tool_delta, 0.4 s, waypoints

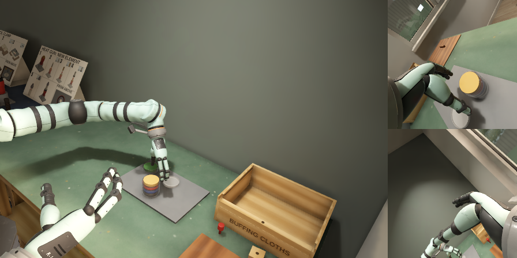R -141 285 342, -18 -15 97, 96 -25 14, 81, tips 13 -10 103, 18 89 104, 3 90 105. L -63 598 812, -1 100 1, -49 -1 87, 80, tips 14 8 104, 17 -85 105, 4 -85 105. Base. Camera 693, 5 46 89, 99 -10 0

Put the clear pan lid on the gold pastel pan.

R499501500500500500500 L447514504500500410499t499499500i500501500m500499501 B500500500
